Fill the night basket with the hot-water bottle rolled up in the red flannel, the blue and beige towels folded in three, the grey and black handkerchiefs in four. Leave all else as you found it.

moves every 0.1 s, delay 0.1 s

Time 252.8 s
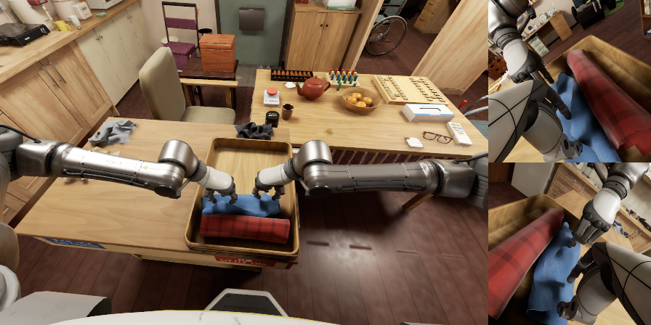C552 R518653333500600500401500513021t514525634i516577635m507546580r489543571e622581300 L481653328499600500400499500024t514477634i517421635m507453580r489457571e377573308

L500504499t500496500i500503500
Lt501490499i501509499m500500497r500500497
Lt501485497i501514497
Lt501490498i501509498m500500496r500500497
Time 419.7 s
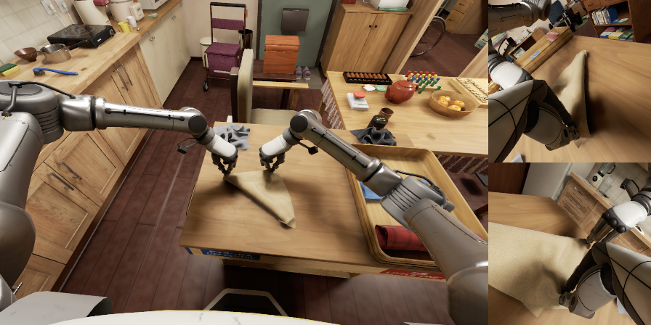C552 R523654365498600500402498480000t516537634i519549634m507548568r489547560e599606302 L482650359500600499403500522000t517458634i518444636m507452568r489453560e394559324

R500485498500504499500t504536483 L500492499501496500500t505462480
R500486498500503500500t504536483 L500493499501496500500t505462480
R500488498500503500500t504536483 L501493499500497500500t505462480
R500490498500503500500t504536483 L501494498500497500500t505462480
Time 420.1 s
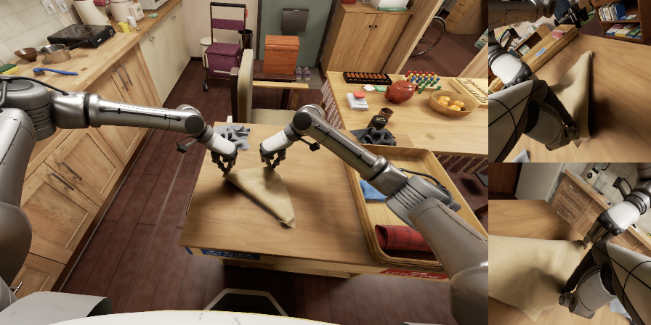C552 R523648364499600500401499486000t516537634i519549634m507548568r489547560e601604302 L482647359500600500401500517000t517459634i518444635m507452568r489453560e393556323

R500493498500502500500t504536483 L500496499t505462480
R500495498t504536483 L499497499500499500500t505462480
R500497499t504536483 Lt505462480
Rt504536483 Lt505462480
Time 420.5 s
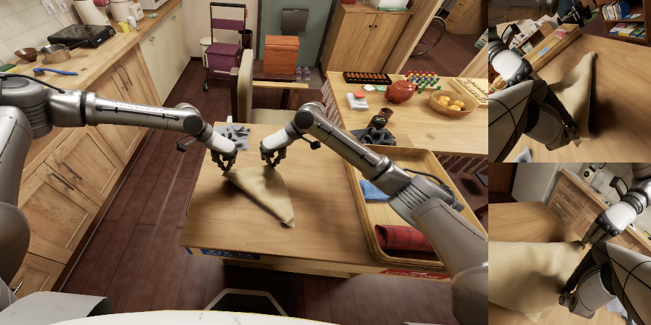C552 R523646364499600500401499488000t516537634i519549634m507548568r489547560e601604302 L482646359500600500401500515000t517459634i518444635m507452568r489453560e392555323

Rt504536483 Lt505462480
Rt504536483 Lt505462480
Rt504536483 Lt505462480
Rt504536483 Lt505462480
R500498499t504536483 Lt505462480e503497502
R500494498501501499500t504536483 L500494499500498500500t505462480
R501488497t504536483 L501487499500497500500t505462480
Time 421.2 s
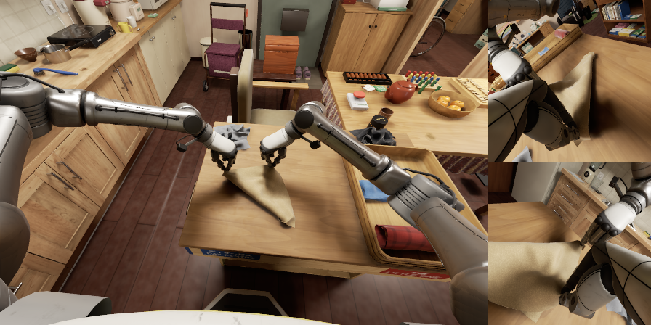C552 R523645364500600500401500488000t516537634i519549634m507548568r489547560e602604302 L482645359500600500401500514000t517459634i518444635m507452568r489453560e392553323

R501482495t504536483 L500482498500497500500t505462480
R500477495t504536483 L499478497500496500500t505462480
R500472494500501500500t504536483 L499472497500495500500t505462480
R500469492499502500500t504536483 L500469497500495501500t505462480
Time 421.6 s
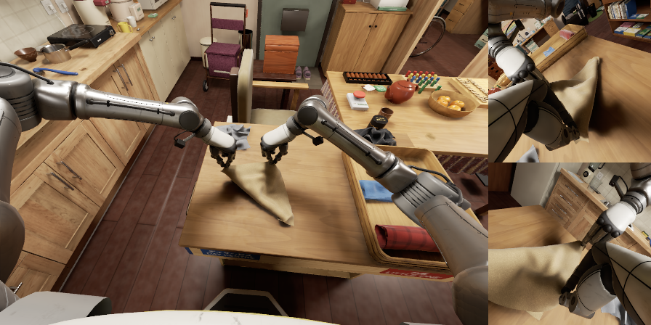C552 R523637362500600501401500489000t516537634i519549634m507548568r489547560e604600303 L482637359500600500400500509000t517459634i518444635m507452568r489453560e389547322

R500468490499502500500t504536483 L500468497500496501500t505462480
R500467490500502500500t504536483 L500468495500496500500t505462480e495480495
R500468489500502500500t504536483 L499468495t505462480e496479495
R500468488500502500500t504536483 L499468494t505462480
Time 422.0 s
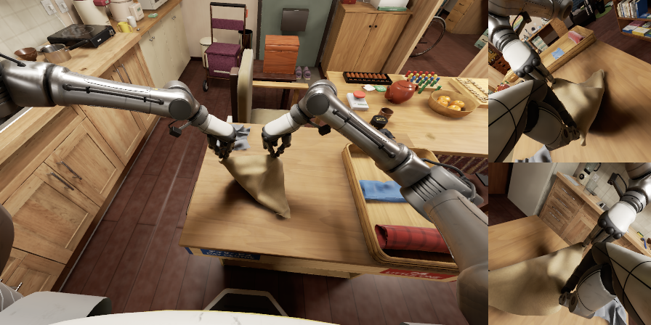C552 R523623359500600501400500492000t516537634i519549634m507548568r489547560e607595304 L482623358500600500400500502000t517459634i518444635m507452568r489453560e387537319

R500469488499503500500t504536483 L499468492t505462480
R499469487499504500500t504536483 L499470490t505462480
R499469485500504500500t504536483 L499469488t505462480
R500470484500504500500t504536483 L499470486t505462480
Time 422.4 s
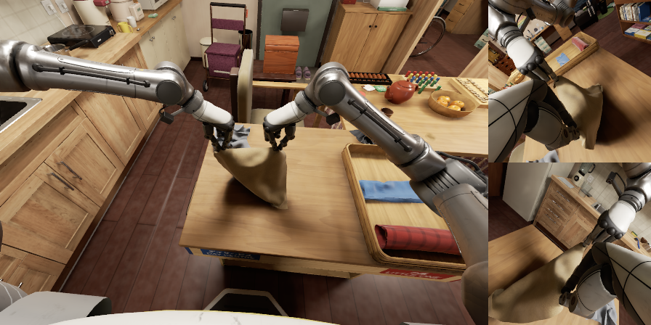C552 R523610353500600501400501497000t516537634i519549634m507548568r489547560e610590305 L481610354500600500400500502000t517459634i518444635m507452568r489453560e383531315

R500470484500505500500t504536483 L500470485t505462480e496483492
R499471483500505500500t504536483 L499471484t505462480
R499472482499504500500t504536483 L499471484t505462480
R499471482499504500500t504536483 L499471484t505462480
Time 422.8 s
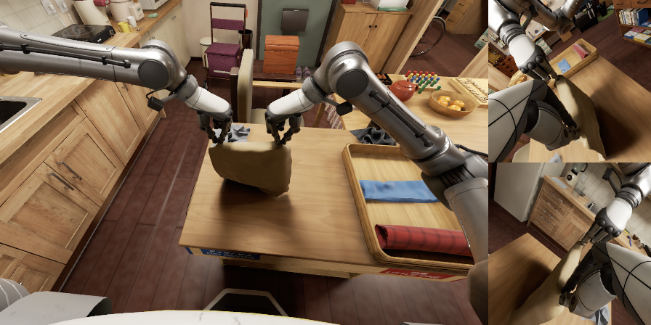C552 R523597347501600501400501504000t516537634i519549634m507548568r489547560e613585306 L481597348500600500400500502000t517459634i518444635m507452568r489453560e380523310

R499471482500504500500t504536483 L499472483t505462480
R499473481500504500500t504536483 L498473483t505462480
R499475480499503500500t504536483 L498474483t505462480e496486490
R499476481499503500500t504536483 L499476483t505462480
